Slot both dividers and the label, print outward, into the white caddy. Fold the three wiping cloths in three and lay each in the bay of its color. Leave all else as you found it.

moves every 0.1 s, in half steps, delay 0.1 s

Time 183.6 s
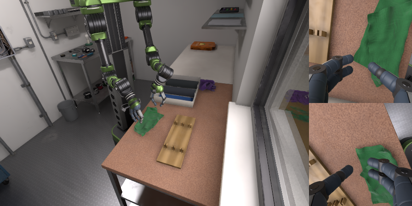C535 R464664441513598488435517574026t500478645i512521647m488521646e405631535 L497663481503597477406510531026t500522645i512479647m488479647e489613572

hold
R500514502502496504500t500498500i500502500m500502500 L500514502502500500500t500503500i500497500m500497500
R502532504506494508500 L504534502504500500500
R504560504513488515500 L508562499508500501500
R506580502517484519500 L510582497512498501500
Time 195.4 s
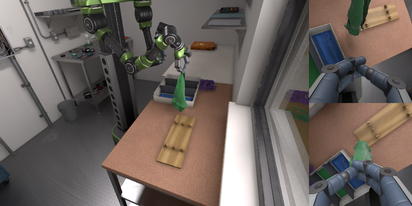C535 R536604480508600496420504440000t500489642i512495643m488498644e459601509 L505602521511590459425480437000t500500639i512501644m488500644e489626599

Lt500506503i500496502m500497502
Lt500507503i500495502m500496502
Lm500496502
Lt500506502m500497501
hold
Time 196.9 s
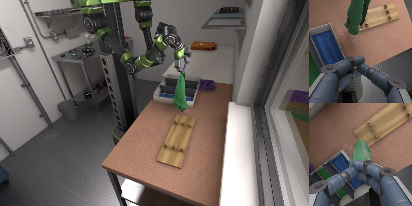C535 R536604480508600496420504440000t500489642i512495643m488498644e459601509 L505602521511590459425480437000t500503641i512498645m488498645e489626599

Lt500506502
hold
Lt500489494i500510495m500510495
Lt500477486i500519489m500519489
Lt500474483i500522487m500522487
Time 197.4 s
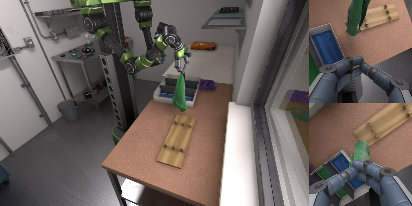C535 R536604480508600496420504440000t500489642i512495643m488498644e459601509 L505602521511590459425480437000t500505641i512498645m488498645e489626599

Lt500483491i500515492m500515492
Lt500492496i500509496m500509496
Lt500498499i500504499m500504499
Lt500503502i500499501m500499501
Lt500508504i500495503m500495503
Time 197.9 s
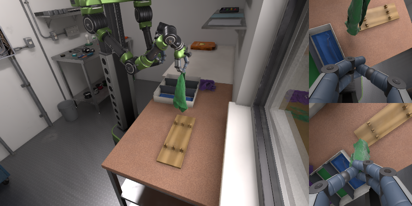C535 R536604480508600496420504440000t500489642i512495643m488498644e459601509 L505602521511590459425480437000t500501639i512500644m488500645e489626599

Lt500508503m500495502
hold
Lt500505502
Lt500497500i500502499m500503499
Lt500484492i500513493m500513493
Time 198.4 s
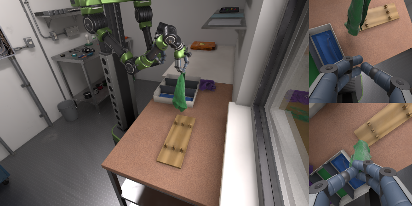C535 R536604480508600496420504440000t500489642i512495643m488498644e459601509 L505602521511590459425480437000t500509643i512496647m488495647e489626599

Lt500474484i500521487m500522487
Lt500477485i500520488
Lt500486492i500513493m500513493
Lt500493496i500508496m500508496
Lt500499500i500503499m500503499
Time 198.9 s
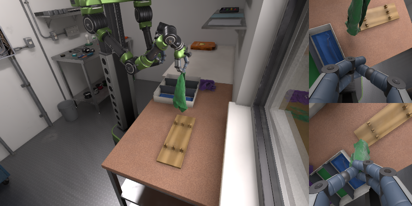C535 R536604480508600496420504440000t500489642i512495643m488498644e459601509 L505602521511590459425480437000t500500639i512501644m488500644e489626599

Lt500504502i500498501m500498501
Lt500508503i500495502m500495502
Lm500496502
hold
hold
Lt500488495i500509496m500510495
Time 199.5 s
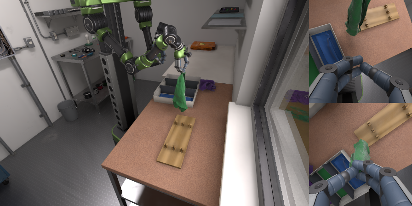C535 R536604480508600496420504440000t500489642i512495643m488498644e459601509 L505602521511590459425480437000t500507642i512496646m488496646e489626599

Lt500477487i500519490m500519489
Lt500475484i500521487m500521487
Lt500484491i500514492m500514492
Lt500492496i500508496m500508496
Lt500498499i500503499m500503499
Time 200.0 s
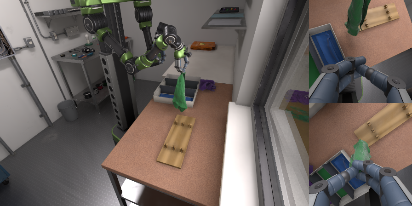C535 R536604480508600496420504440000t500489642i512495643m488498644e459601509 L505602521511590459425480437000t500500639i512501644m488501644e489626599

Lt500504502i500498501m500498501
Lt500508503i500495502m500495502
Lt500507503m500496502
hold
hold
Lt500493497i500506497m500506497
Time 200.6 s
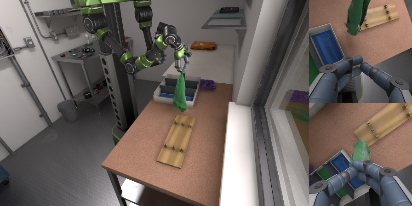C535 R536604480508600496420504440000t500489642i512495643m488498644e459601509 L505602521511590459425480437000t500508643i512496646m488495647e489626599

Lt500481490i500516492m500516491
Lt500473483i500523487m500523486
Lt500480488i500518490m500518490
Lt500489494i500511494m500511494
Lt500495497i500506497m500506497
R496498502496496500500 L500504506500502498500t500498498i500502498m500502498
R494498504492492497500 L503514512500504496500t500510502i500490502m500490502
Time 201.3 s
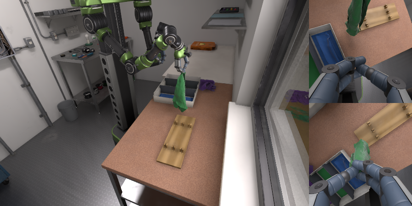C535 R536604480508600496420504440000t500489642i512495643m488498644e459601509 L505602521511590459425480437000t500501640i512500644m488500644e489626599

R489498509483484491500 L510534523501508492500t500522504i500477503m500478503
R481500513473478486500 L515556539503514488500t500525505i500476503m500476503
R475500516461468480500i500484490 L524578555505522482500
R471500518452462477500 L528594566505526478500t500507501
R467500520446456477500 L531604572504530476500t500501501i500498500m500498500
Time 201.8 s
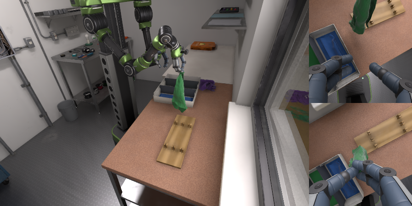C535 R533604482519596480431499428000t500489642i512494642m488498645e455606512 L509613528515590459418488445032t500526644i512476647m488476647e486629607

R465502520445454480500 L533610574502530476500
R463502520443454482500t500523487 L531604570502530476500
R465502518443452484500 L528594562501526478500
R465502518443452486500m500479487 L521574549501522482500t500499500i500501499
R463504516443452488500 L514554535501516486500m500501499
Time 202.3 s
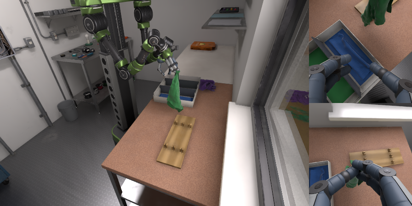C535 R527604485544577454457473414000t500489642i512494643m488498645e443618523 L516635543521587456407504463033t500526645i512475647m488475647e474632628

R463504516443450488500 L507532522i500501499m500502499
R463504516443450490500 Lt500499501i500501500
R463502516445448491500
R463502516445448493500
R465502514450450495500
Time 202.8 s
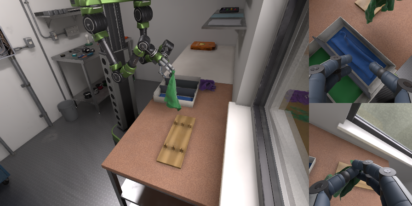C535 R520604489569551448485440421000t500489642i512494643m488498645e427626531 L517641546522587455405508469030t500524646i512477647m488477646e469631632

R467502514454454495500
R473500512464462496500
R481500509474472498500
R488500505484484499500
hold
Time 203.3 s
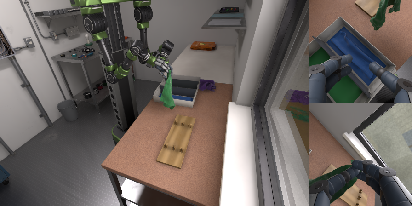C535 R514604491584535459504420440000t500489641i512494643m488498645e415630536 L517641546523587456405508469030t500524646i512477647m488477646e470631632

hold
hold
hold
hold
hold
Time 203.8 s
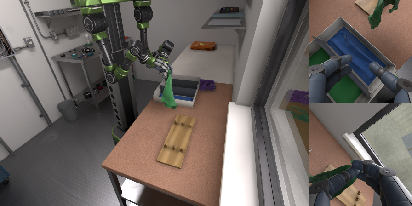C535 R514605491584535459505419442000t500489641i512494643m488498645e414630537 L517641546523587456405508469030t500524646i512477647m488477646e470631632

R498498500 L498500500
hold
hold
hold
hold
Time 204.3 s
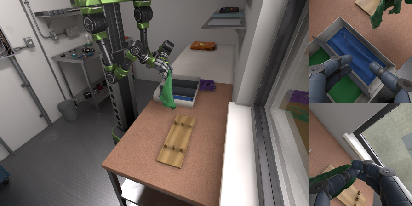C535 R514605491584535459505419442000t500489641i512494643m488498645e414630537 L517641546522587456405508469030t500524646i512477647m488477646e470631632

hold
hold
hold
hold
hold
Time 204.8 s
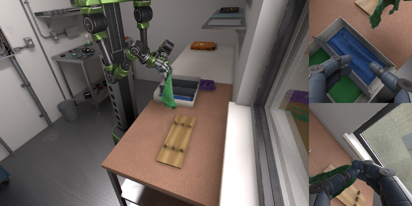C535 R514605491584535459505419442000t500489641i512494643m488498645e414630537 L517641546523587456405508469030t500524646i512477647m488477646e470631632

hold
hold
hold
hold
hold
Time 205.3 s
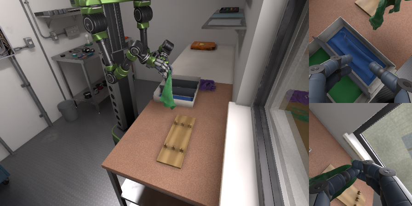C535 R514605491584535459505419442000t500489641i512494643m488498645e414630537 L517641546523587456405508469030t500524646i512477647m488477646e470631632

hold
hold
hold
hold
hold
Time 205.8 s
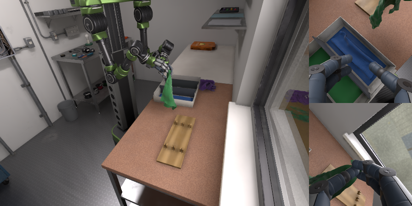C535 R514605491584535459505419442000t500489641i512494643m488498645e414630537 L517641546523587456405508469030t500524646i512477647m488477646e470631632

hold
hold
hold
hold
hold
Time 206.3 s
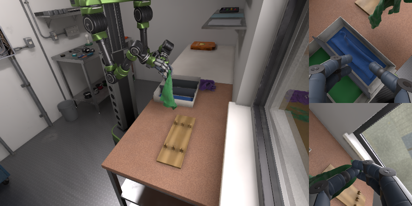C535 R514605491584535459505419442000t500489641i512494643m488498645e414630537 L517641546523587456405508469030t500524646i512477647m488477646e470631632

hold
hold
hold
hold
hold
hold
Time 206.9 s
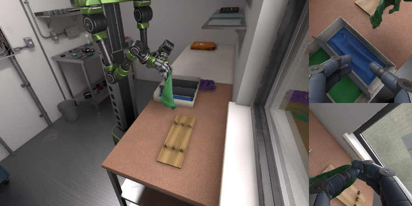C535 R514605491584535459505419442000t500489641i512494643m488498645e414630537 L517641546523587456405508469030t500524646i512477647m488477646e470631632

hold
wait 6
R496498504504504500500
R494498506510510499500
R495496510520520499500
R493496512530530498500
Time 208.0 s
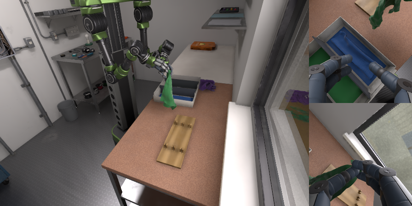C535 R513605491584536458504420440000t500489641i512494643m488498645e414630537 L517641546523587456405508469030t500524646i512477647m488477646e470631632

R493494516538540500500
R491494521546548501500
R491494521548552501500
R489494521550554501500i500483489
R489494521550554499500
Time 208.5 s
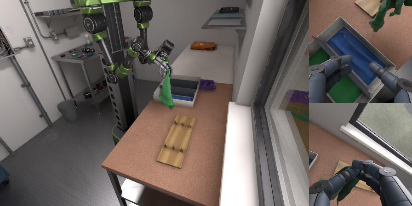C535 R512604494569549447483440422000t500489641i512495643m488498645e418629536 L517641546523587456405508469030t500524646i512477647m488477646e470631632

R489494521552554499500
R489494519552552499500 L498498500
R489496519552552501500
R489496519550554501500
R489494519550554501500
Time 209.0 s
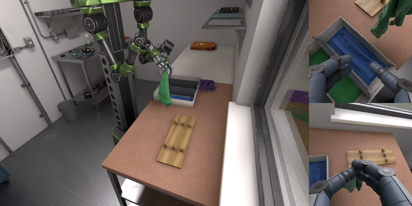C535 R510604498548570446450472418000t500489641i512493643m488497645e425627535 L517641546523587456405508469030t500524646i512477647m488477646e470631632

R489494517550554501500
R489494517552554501500
R489496515552554501500
R489494515550554499500
R489496515550554499500
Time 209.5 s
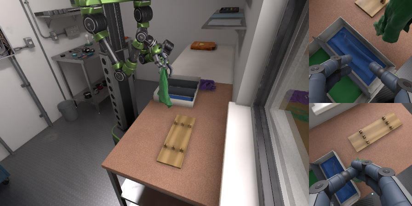C535 R507603502528588462420499440000t500490641i512493642m488497645e432625532 L517641546523587456405508469030t500524646i512477647m488477646e470631632

R489496517550552499500
R489496515546548501500
R489496513540542501500
R491496509530532500500
R494498506520522501500
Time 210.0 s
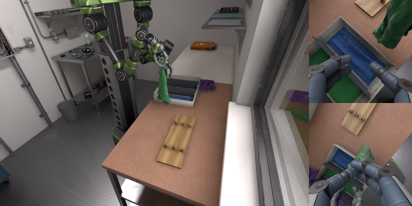C535 R505603505518597487404514476000t500490641i512493642m488497644e435623529 L517641546522587456405508469030t500524646i512477647m488477646e470631632

R496498504510512499500
hold
hold
hold
hold
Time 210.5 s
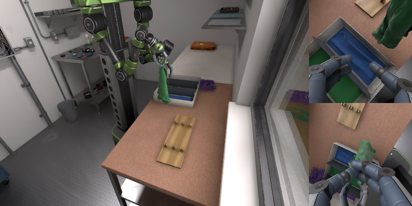C535 R505603506517598494402516487000t500490641i512493642m488497644e436623528 L517641546522587456405508469030t500524646i512477647m488477646e470631632

hold
hold
hold
hold
hold
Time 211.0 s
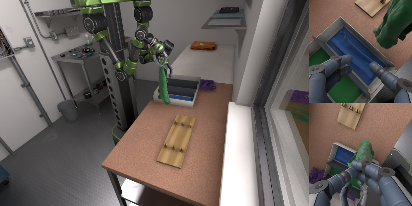C535 R505603506517598494402516487000t500490641i512493642m488497644e436623528 L517641546522587456405508469030t500524646i512477647m488477646e470631632

hold
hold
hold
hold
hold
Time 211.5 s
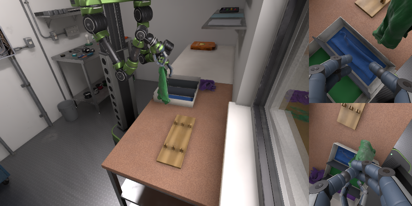C535 R505603506517598494402516487000t500490641i512493642m488497644e435623528 L517641546522587456405508469030t500524646i512477647m488477646e470631632

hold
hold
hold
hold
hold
